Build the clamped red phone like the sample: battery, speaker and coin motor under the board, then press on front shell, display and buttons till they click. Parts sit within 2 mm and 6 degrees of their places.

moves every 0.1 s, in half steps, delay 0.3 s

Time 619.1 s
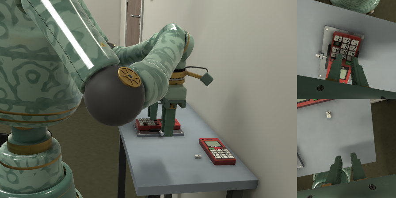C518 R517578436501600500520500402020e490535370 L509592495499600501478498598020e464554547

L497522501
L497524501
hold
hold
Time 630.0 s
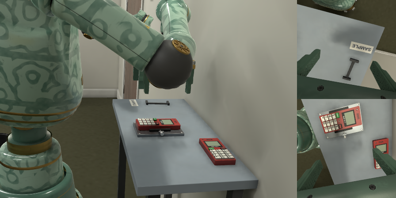C518 R518563472500600500598500521110e512529403 L495578544500600500478500598109e443535592

done
